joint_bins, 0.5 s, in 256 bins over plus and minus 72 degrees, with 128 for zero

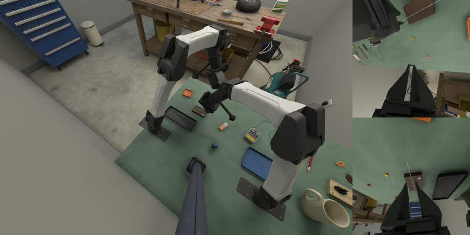R joints 57 32 81 46 80 -33, 310 88 50, 6 39 -92, -100 0 -7, 21. L joints 14 28 68 75 62 -15, 419 138 139, 2 -49 -87, 52 75 -40, 9. Camera -105 37 628, 41 28 -87, 56 -83 0

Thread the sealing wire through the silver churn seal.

127 134 127 128 126 128 71 128 128 128 128 128 128 15
